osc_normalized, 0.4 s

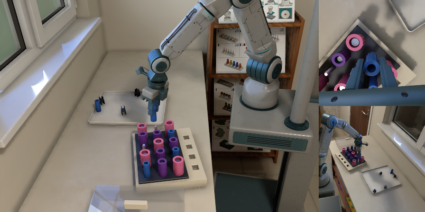R 467 232 166, 16 -6 -98, -35 -94 0, 24. Base. Camera 152 1232 841, 24 -81 -53, -97 -25 -5

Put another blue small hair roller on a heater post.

[-0.020, 0.008, -0.011, 0.000, -0.006, 0.015, 0.70, 0.000, 0.000, 0.000]
